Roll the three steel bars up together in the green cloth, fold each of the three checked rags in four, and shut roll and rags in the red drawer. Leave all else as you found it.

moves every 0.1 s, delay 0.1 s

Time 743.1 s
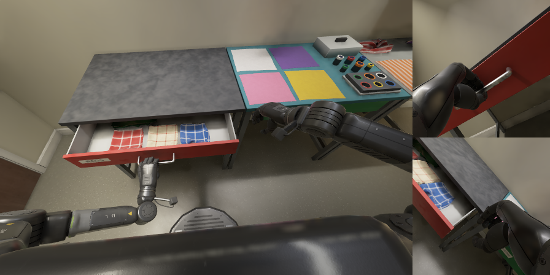C556 R546612338492598515454483587030t515524624i521569625m504569625r488569622l473571610e628567266 L440662324491564576505577436000t515459623i519449624m504452624r488447621l471444610e386603253 E495556

L498498522
L497498522e503498512
L497498521i500515493m501503499l502506498
L498498521
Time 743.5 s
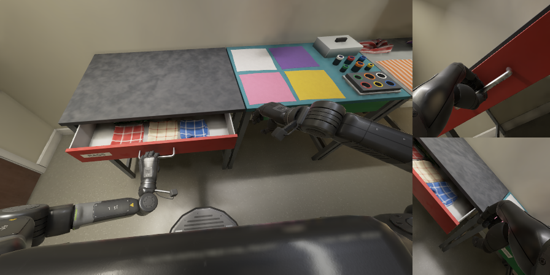C556 R547612338492598515454483587030t515524624i521569625m504569625r488569622l473571610e628567266 L439662332491564576506577436000t515459623i519449624m504452624r488447621l471444610e387603256 E495556

L498498521
L498498521i498513494m500504498r500501500
L498498521
L499498521
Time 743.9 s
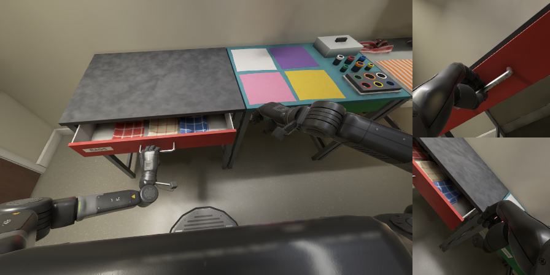C556 R547612338492599515454483587030t515524624i521569625m504569625r488569622l473571610e628567266 L439662339491564576506577436000t516459623i523449624m504452624r488447621l472444609e388602259 E495556

L499498522
L499498521
L498498521
L499498521e505497512
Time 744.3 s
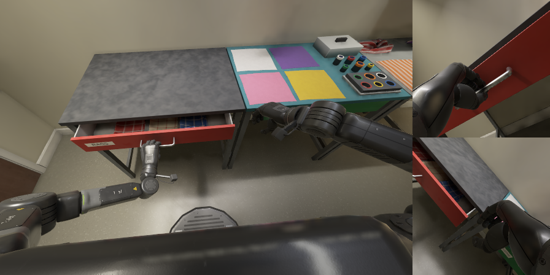C556 R547612338492599515454483587030t515524624i521569625m504569625r488569622l473571610e628567266 L438662346491564576506577436000t516459623i523449624m504452624r488447621l472444609e390602262 E495556

L499498521
L499498521
L499498520
L499498518
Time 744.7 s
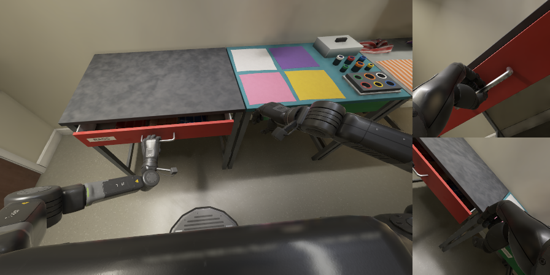C557 R547612338492599515454483587030t515524624i521569625m504569625r488569622l473571610e628567266 L437662353491564576506577436000t516459623i523449624m504452624r488447621l472444609e392602266 E495556

L499498516
L499498515m500503499r500502499l503506498
L499498514
L500498513
